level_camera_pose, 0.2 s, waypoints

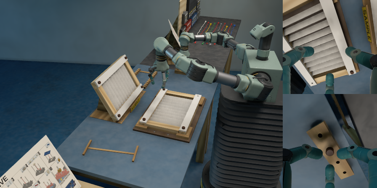R 318 1016 2180, 0 100 -1, 99 0 16, 30, tips 0 -23 132, 20 11 132, -20 12 133. L 109 855 1621, 0 100 -1, -97 0 23, 68, tips 0 42 147, 37 -21 146, -36 -21 146. Base. Camera 1886, 0 50 87, 100 0 0
R579754795500600499599500516030t500500500i500500500m500500500 L527714655500600499403500523068t500500500i500500500m500500500 B500500500

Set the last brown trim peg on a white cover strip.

R580758795500600500599500516030i499500500m500499500 Lt500499500
